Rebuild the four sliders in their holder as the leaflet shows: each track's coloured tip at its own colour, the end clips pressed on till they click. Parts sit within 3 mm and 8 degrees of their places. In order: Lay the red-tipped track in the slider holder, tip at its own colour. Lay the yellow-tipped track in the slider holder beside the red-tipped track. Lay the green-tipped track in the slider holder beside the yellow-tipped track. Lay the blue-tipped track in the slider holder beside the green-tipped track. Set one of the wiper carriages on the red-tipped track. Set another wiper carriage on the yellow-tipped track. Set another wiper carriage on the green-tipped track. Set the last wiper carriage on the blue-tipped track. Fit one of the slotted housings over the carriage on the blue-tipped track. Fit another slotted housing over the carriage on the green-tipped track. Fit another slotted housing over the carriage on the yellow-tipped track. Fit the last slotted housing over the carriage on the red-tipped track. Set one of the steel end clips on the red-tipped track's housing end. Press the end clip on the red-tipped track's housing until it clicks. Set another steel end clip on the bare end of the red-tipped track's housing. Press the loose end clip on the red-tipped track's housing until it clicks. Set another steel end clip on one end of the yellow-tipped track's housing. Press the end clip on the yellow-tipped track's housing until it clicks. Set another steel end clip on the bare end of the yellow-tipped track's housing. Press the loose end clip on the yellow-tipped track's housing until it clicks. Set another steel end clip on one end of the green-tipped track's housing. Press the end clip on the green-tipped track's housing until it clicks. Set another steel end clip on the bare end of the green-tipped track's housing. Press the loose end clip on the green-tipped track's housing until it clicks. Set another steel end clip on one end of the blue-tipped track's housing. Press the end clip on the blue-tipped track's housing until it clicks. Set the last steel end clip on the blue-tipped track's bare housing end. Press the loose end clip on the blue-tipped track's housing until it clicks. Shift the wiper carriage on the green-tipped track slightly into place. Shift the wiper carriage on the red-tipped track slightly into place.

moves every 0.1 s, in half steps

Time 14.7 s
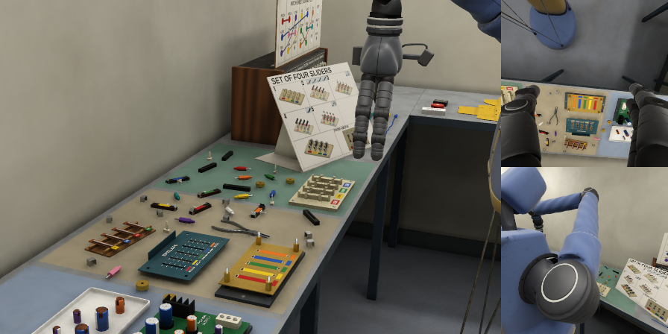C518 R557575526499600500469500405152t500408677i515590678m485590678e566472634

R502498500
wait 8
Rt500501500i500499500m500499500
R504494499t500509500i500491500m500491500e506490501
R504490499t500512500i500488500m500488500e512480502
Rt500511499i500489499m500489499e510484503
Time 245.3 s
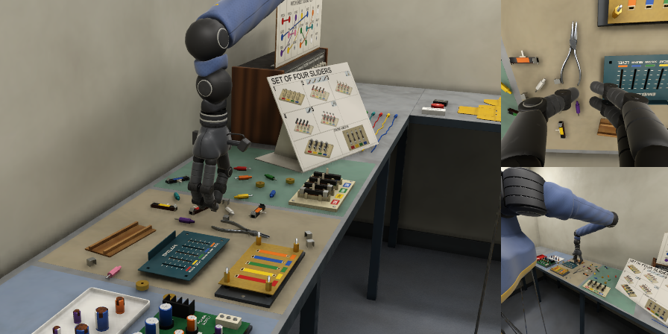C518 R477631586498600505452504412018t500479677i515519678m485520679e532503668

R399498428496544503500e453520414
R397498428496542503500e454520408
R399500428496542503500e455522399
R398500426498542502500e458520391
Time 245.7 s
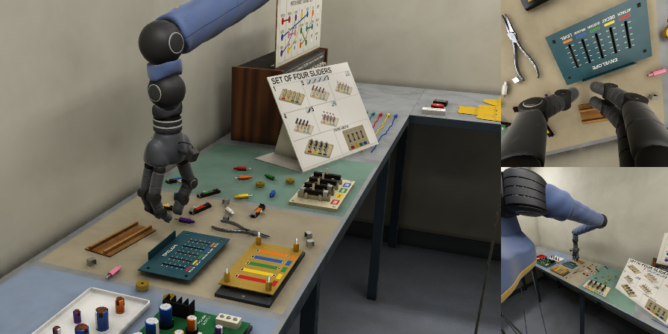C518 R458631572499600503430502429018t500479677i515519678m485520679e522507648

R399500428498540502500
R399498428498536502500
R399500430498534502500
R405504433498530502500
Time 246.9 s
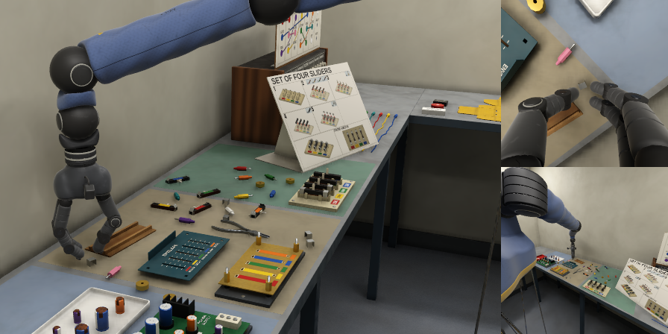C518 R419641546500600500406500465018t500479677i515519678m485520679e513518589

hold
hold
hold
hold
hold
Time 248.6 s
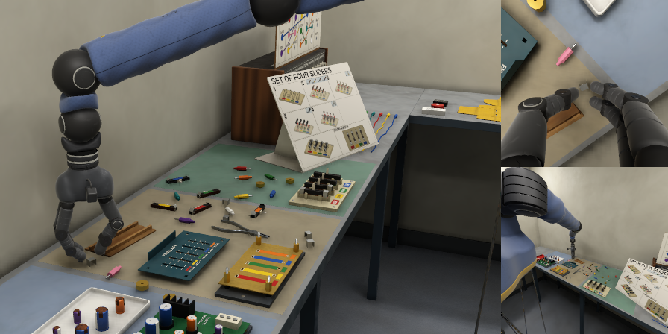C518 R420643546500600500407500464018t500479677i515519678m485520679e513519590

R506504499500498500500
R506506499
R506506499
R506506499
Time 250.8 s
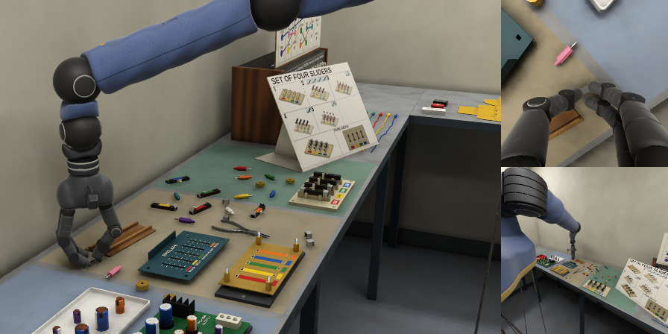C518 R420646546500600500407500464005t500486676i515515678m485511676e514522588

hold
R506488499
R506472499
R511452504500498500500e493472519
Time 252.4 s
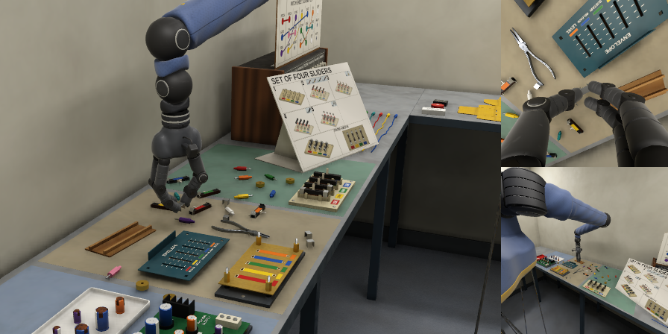C518 R464630586501600507413505452005t500486676i515515678m485510676e526504657

R592498580505492495500e537470571
R592496580505492495500e536460568
R592496578503490495500e545474572
R592496580503490495500e551488573
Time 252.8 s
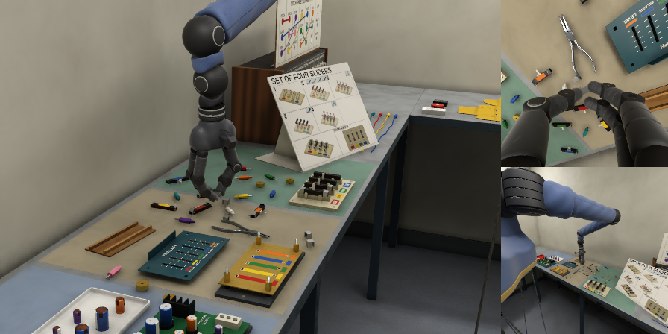C518 R483630603503599511416508446005t500486676i515515678m485510676e535498674

R592496580505492495500
R592496580505492495500
R592496580503492495500
R592496578503492495500e567492569
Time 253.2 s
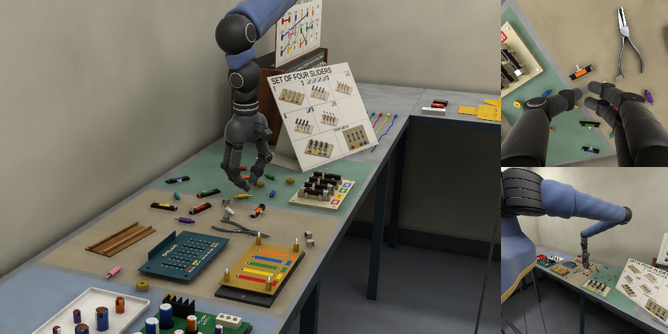C518 R502630620504599514420511441005t500486676i515515678m485510676e548496690

R592496578505494495500e566492563
R590496576505494495500e570492563
R590496576503494495500e578492565
R588498574504494497500e580494561
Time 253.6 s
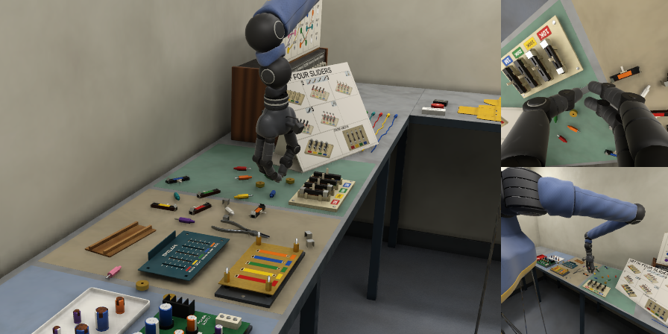C518 R521630637506598516423515438005t500486676i515515678m485510676e564494704

R581502569504494497500t500505499i500491497e576498554
R569508559e567500543
R555516545502498498500e551502531
R537522529e531506518
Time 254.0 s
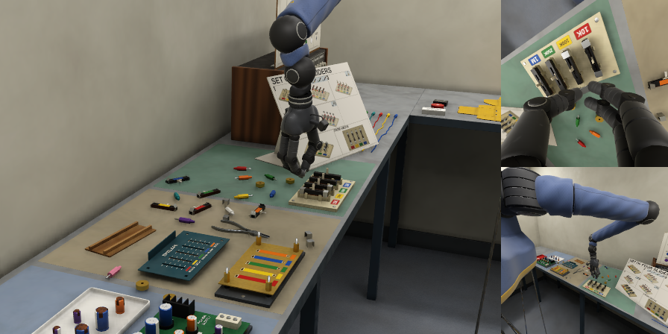C518 R535632649506598518425516436005t500485676i515515678m485510676e578494713

R520524513e511508504
R508520503
Rt500505498
Rt500504498
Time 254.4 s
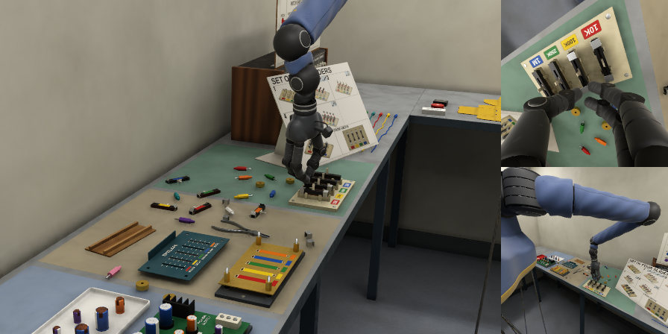C518 R538637652507598519425517436005t500485676i515515678m485510676e579495714

hold
hold
Rt500506498
Rm500499500
hold
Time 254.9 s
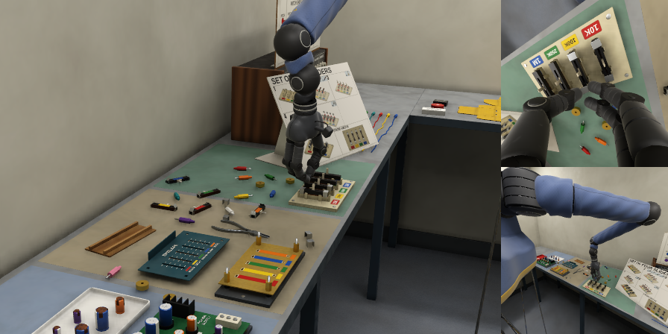C518 R538637652507598518425517436005t500485676i515515678m485510676e579495714

Ri500491496
hold
Rt500505498i500492497
Rm500501500
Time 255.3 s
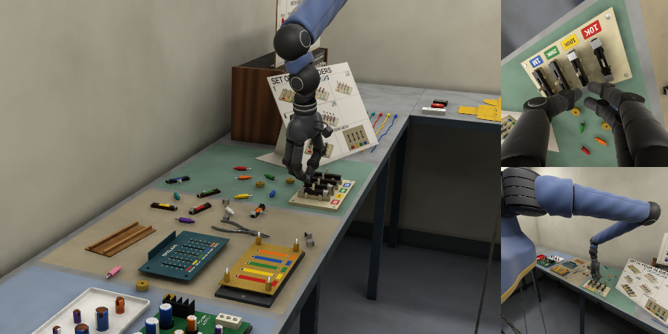C518 R538637652507598518425517436005t500485676i515515678m485510676e579495714

hold
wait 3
Ri500491497m500499500
Rt500506498
hold
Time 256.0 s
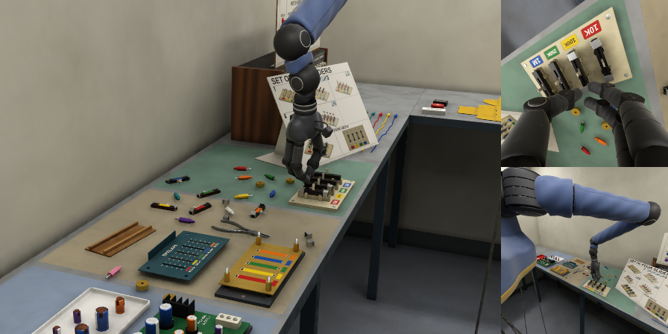C518 R538637652507598518425517436005t500485676i515515678m485510676e579495714

Rt500505498
R502498498500500502500i500492497m500501501
R499502496503504506500t500504499
R499504494505504507500t500503499
R501506496i500493497m500501500
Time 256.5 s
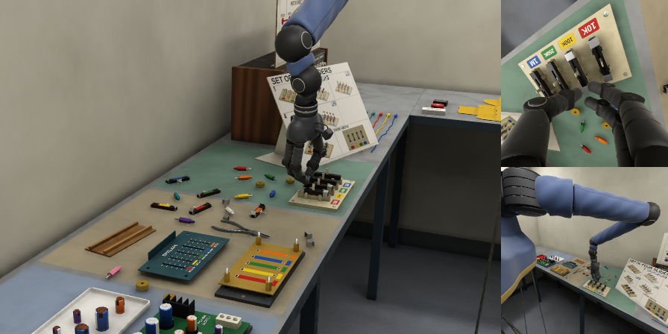C518 R538637652504598520424516437005t500485677i515515678m485511677e578495714

Rt500503499i500494498
R504500499t500502499m500502500
R504498501
R505498503496500501500t500503499m500501500
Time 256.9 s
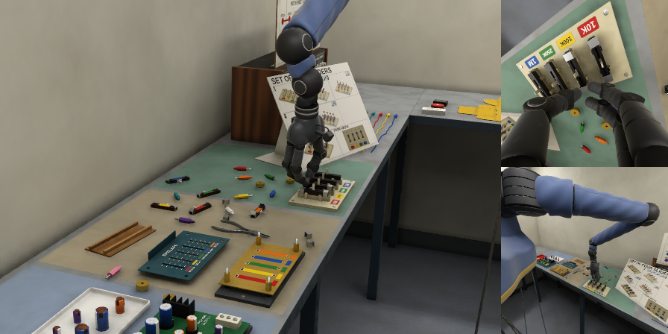C518 R538638652504598521424516437007t500484677i515514678m485512677e578496714

R503498504490500503500t500505498i500493498m500499500
R505498503483500507500t500507497i500492497m500497499
R507500505477502509500
R507502505475500510500t500506498
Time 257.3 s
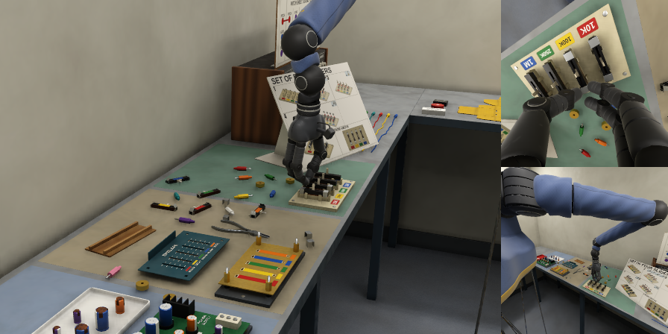C518 R538639653500599510423507437005t500485676i515514678m485510676e589494719

R505502503479500509500
R502504502485500506500
R500506498488500504500
R502506498
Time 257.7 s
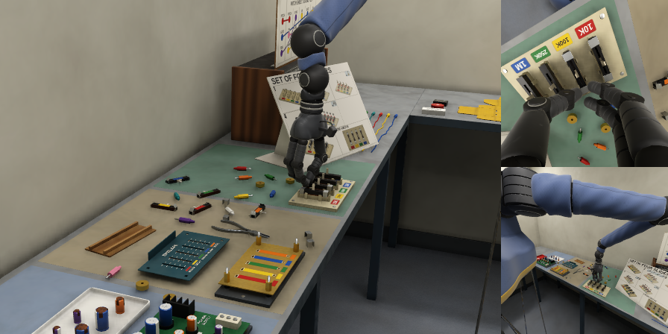C518 R538640653496600498423496436005t500485676i515514678m485510676e598493724

R502504498t500505498i500493497m500501500
R504504497t500503499i500494498m500502501
R504504499
R504504499t500504498i500493497m500500501
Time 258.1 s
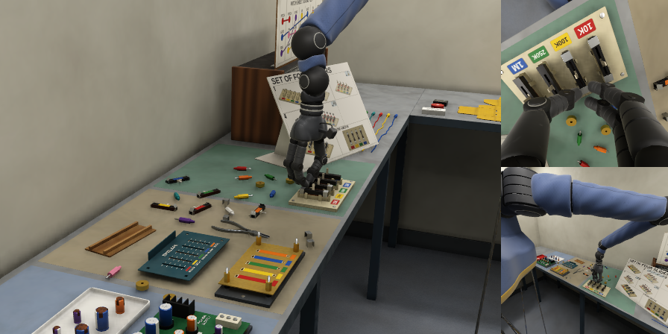C518 R538642653496600497423495436005t500485676i515515678m485511677e599493724

R502496498
Rt500504499
hold
hold
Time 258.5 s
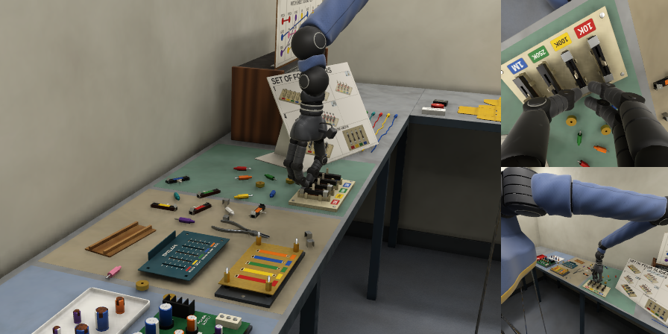C518 R538642653496600497423495436005t500485676i515515678m485511677e599493724

hold
hold
R504498499t500503499i500495499
Rt500501500i500498500
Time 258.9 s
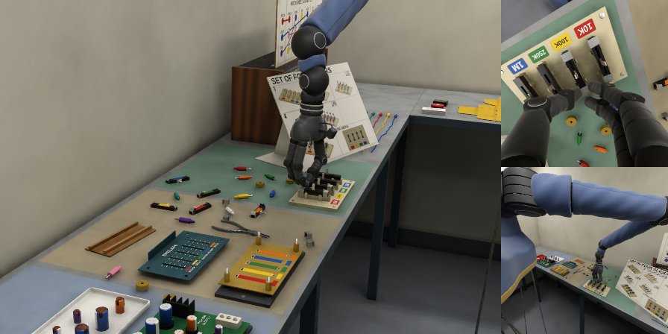C518 R538642653496600497423495436005t500485677i515515678m485511677e599493724

Rt500499500i500501500m500501500
R502498498t500497500i500502499m500503500
Rt500496500i500503499m500504500
Rt500496500i500504500m500505500
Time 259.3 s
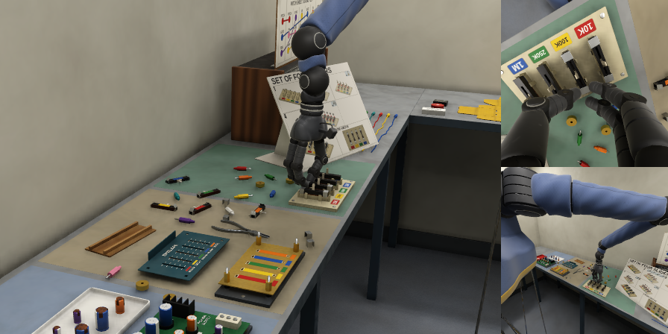C518 R538642653496600497423495436010t500482677i515517678m485513677e599493724

Rt500497500i500503500m500505500
Rm500504501
Rm500503501
Rm500502501
hold
Rm500501500
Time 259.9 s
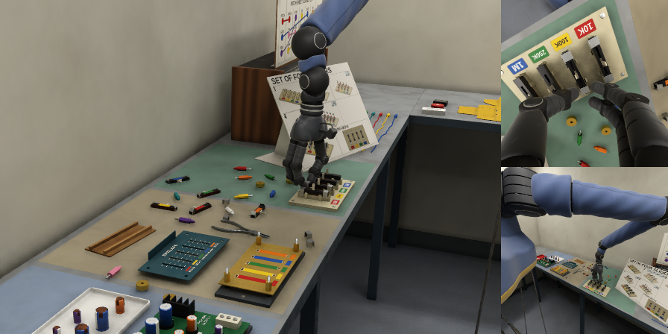C518 R538642653496600497423495436018t500479677i515520678m485519678e599493724

R502494498
R502482498500502500500
R502474498502506498500
R497476496503516493500
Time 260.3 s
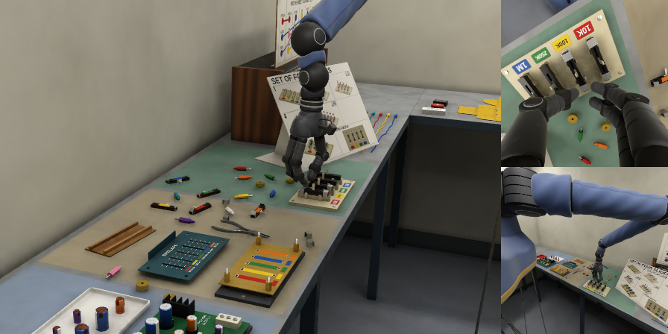C518 R538638653497600498421496439018t500479677i515520678m485519678e600492724

R495484493504524489500
R491492491506526487500
R488498490506528487500
R488498488506528487500
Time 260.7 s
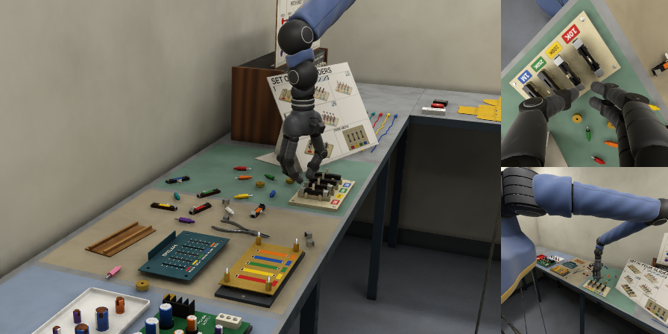C518 R536638651505600501410505456018t500479677i515520678m485519678e592494721

R488498490508526487500
R490498487506522489500
R490502489505518491500
R497510494503510495500
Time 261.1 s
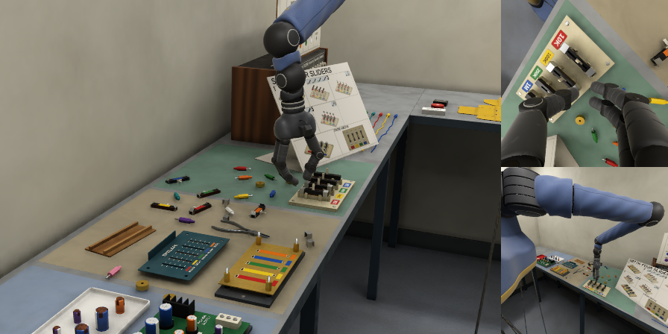C518 R533638650513599503405514470018t500479677i515520678m485519678e583495716

R502514498
R504514499
R506520499
R504522499
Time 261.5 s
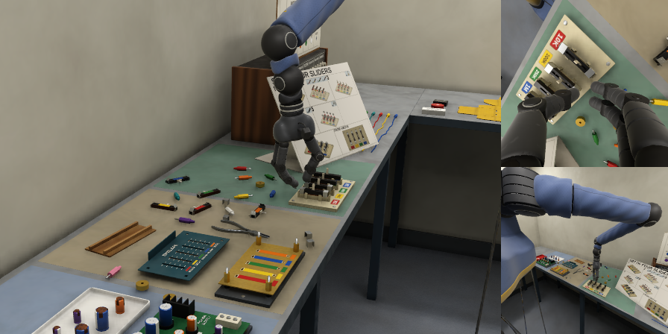C518 R534639650514599504406515471017t500480675i515520678m485519678e581496715

R504526499e495504497
Rt500498502
hold
Rt500498503
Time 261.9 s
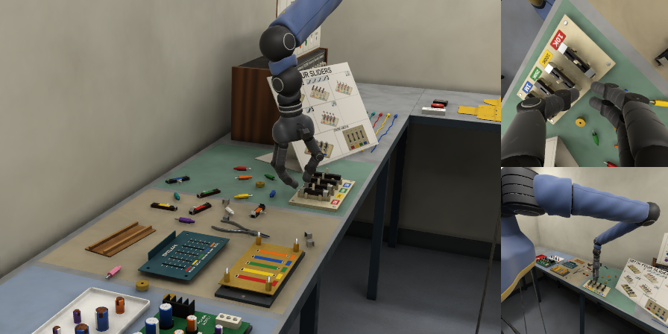C518 R534640650516599505406517471017t500480675i515520678m485519678e579496714

hold
Rt500498503
R506520499t500498504
R506506499
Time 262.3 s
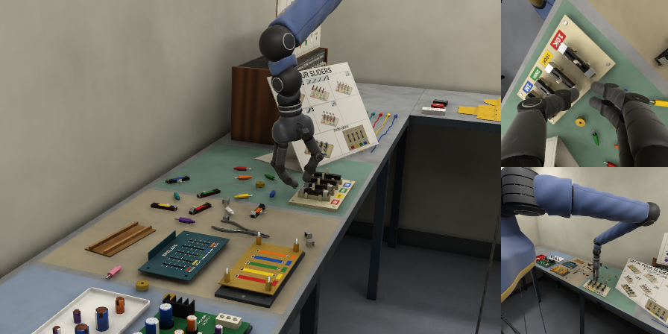C518 R534639650516599505406517471017t500480676i515520678m485519678e579496714

R504490499
R495466495499500506500t500497503
R482448488499502506500
R450452473499506508500t500501498
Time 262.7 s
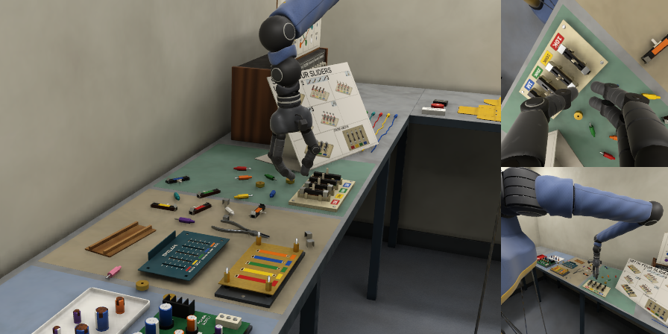C518 R530633649513599504405513472020t500477679i515520678m485519678e581494715

R420472461499510508500
R398488454499510508500e436502461
R394498453499512510500e433502457
R394502453497514510500e437506457
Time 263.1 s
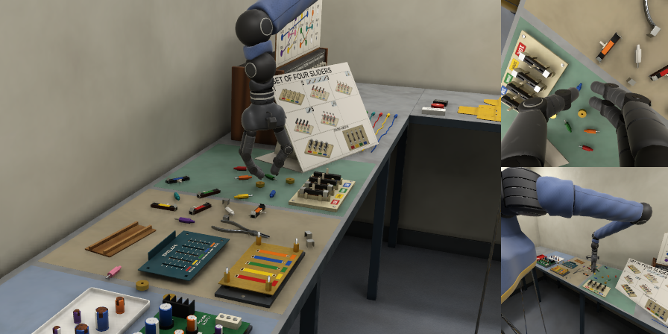C518 R509631639507600502402507480018t500479677i515520678m485519678e569494708

R400506454497514510500
R411510458497510510500
R426520464499508508500
R444530474499506506500
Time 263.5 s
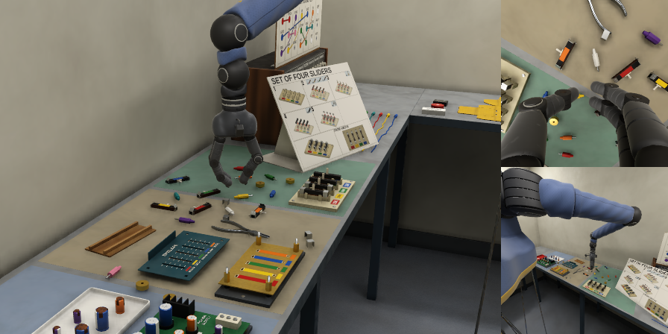C518 R492634632502600500401502487018t500479677i515520678m485519678e558497699

R463538481499504506500
R482536490
R495524497e490508489
R502512500e495502495
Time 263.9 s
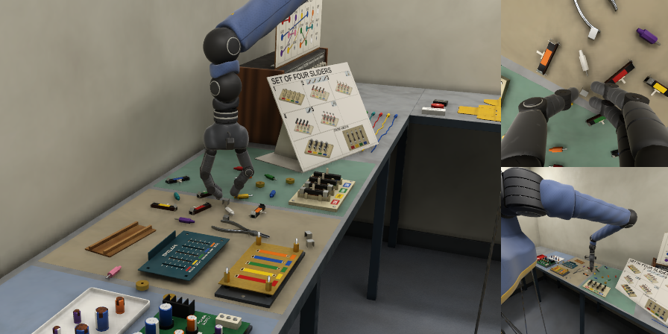C518 R486641630500600500401500489018t500479677i515520678m485519678e554501695

hold
hold
R504496497
hold
hold
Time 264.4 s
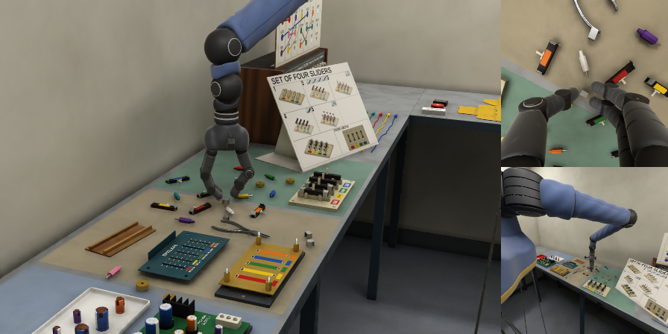C518 R486642629500600500401500489018t500479677i515520678m485519678e554501695

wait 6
R502498498
R502502500
R502506500
R502508500
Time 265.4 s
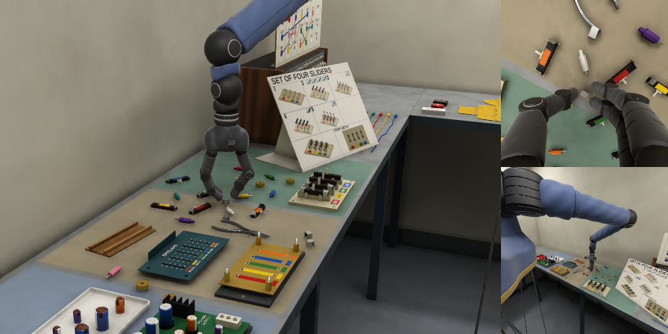C518 R486643630500600500401500489018t500479677i515520678m485519678e554501695

R502506498500498500500
R502506498
R502506498
R502506500
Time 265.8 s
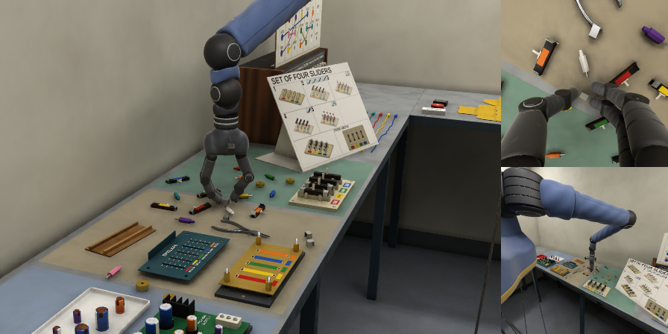C518 R486645630500600500401500488018t500479677i515520678m485519678e553502694

R502506500
R502506500
R502504498
hold
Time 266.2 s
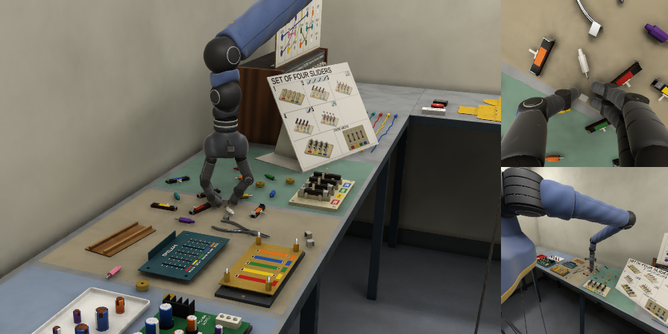C518 R486647630500600500401500488018t500479677i515520678m485519678e553503693

R504498497
hold
hold
Rt500505500i500496500m500495500
hold
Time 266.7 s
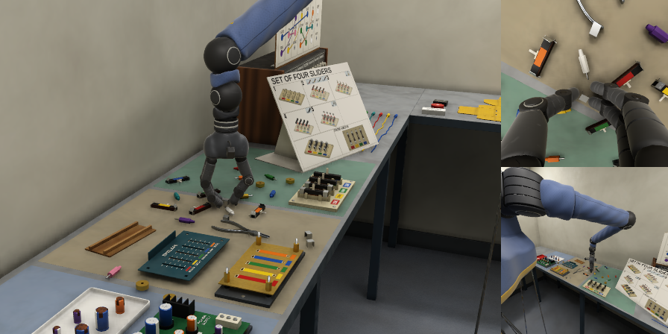C518 R486647630500600500401500488015t500481677i515518678m485517678e553503693

Rt500505500i500496500
Rt500501500i500501500m500499500
Rt500503498i500499499m500498499
Rt500506497i500497499m500496498
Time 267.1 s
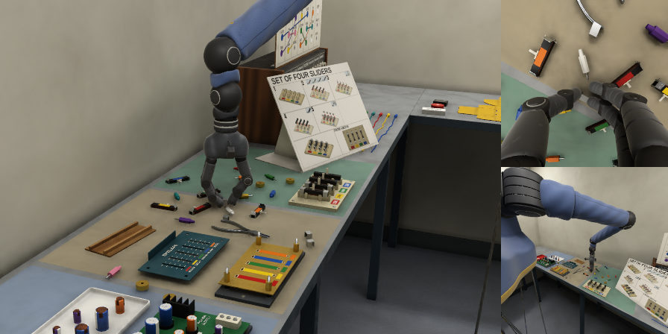C518 R486647630500600500401500488010t500484676i515516677m485515678e553503693

Rt500507497i500495499m500494498
hold
Rm500494498
Rm500493498
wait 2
